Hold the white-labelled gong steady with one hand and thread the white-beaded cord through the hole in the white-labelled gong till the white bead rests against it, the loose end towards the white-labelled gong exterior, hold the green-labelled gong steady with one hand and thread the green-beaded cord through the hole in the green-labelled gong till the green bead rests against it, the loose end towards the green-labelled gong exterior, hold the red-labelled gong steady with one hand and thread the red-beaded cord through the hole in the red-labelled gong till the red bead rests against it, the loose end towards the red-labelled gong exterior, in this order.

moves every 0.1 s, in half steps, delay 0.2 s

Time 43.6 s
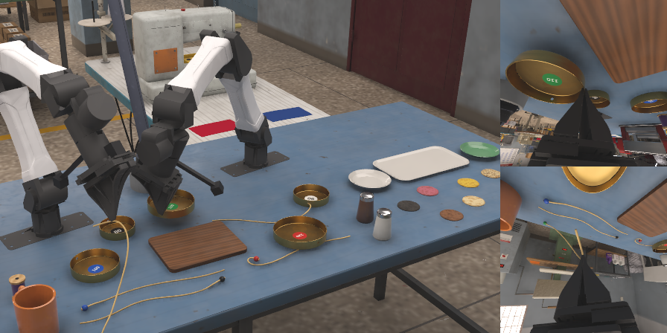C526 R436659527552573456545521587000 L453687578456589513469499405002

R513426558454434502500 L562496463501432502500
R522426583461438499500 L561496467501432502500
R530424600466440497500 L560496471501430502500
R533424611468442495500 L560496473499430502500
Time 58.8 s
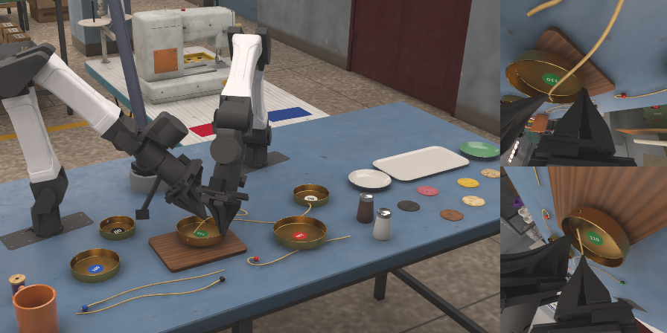C526 R477685573575566497444566550000 L488692562479589460588499452002

R492520492480506513500
R495514495
hold
R499502498498500501500
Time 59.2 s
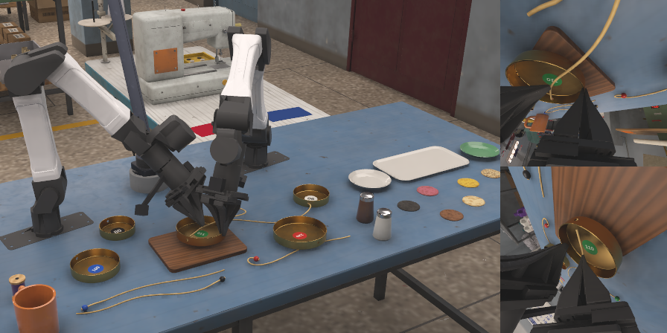C526 R476688571568571484440567543000 L488692562479589460588499452002

hold
hold
R500502500
hold
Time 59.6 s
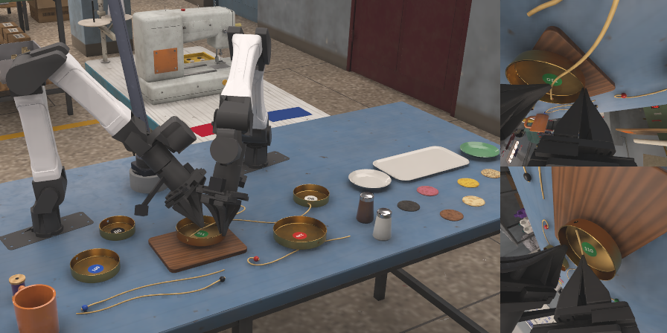C526 R476689571568571483440567543000 L488692562479589460588499452002

hold
hold
hold
hold
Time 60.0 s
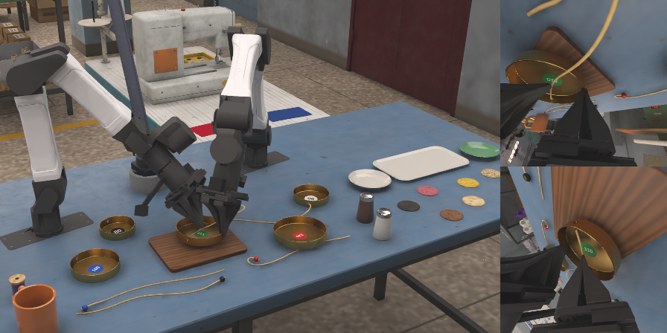C526 R476689571568572483439567542000 L488692562479589460588499452002

hold
hold
hold
hold
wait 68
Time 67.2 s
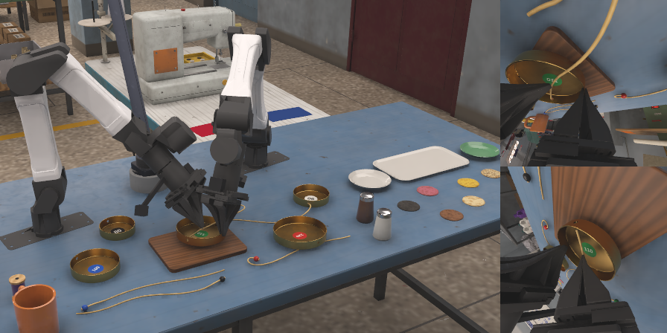C526 R476689571568572483439567542000 L488692562479589460588499452002

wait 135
R501500498
hold
R499502496
R500502494
R498504493
R496504493
R494504492
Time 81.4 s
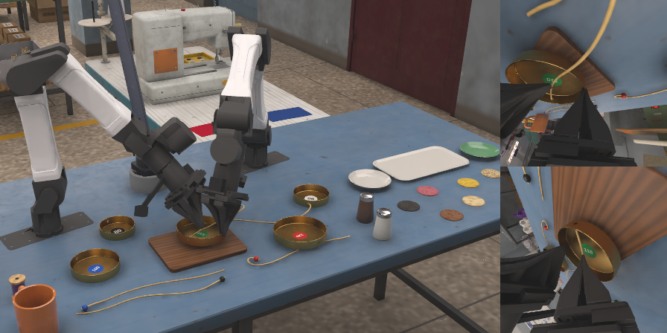C526 R475689570568572483439567542000 L488692562479589460588499452002

R495502495
hold
hold
hold
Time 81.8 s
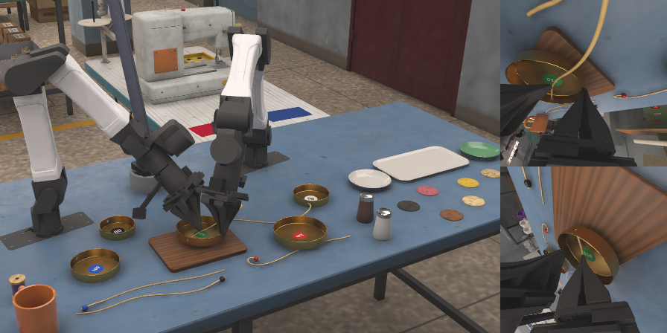C526 R474690569568572483439567542000 L488692562479589460588499452002

hold
hold
hold
hold
hold
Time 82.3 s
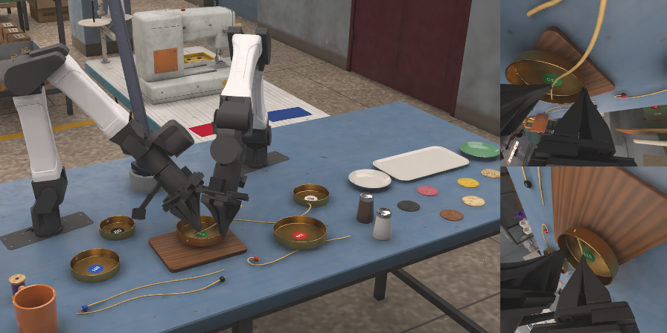C526 R474690569568572483439567542000 L488692562479589460588499452002

hold
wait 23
R496498493
R492498483
R488500476
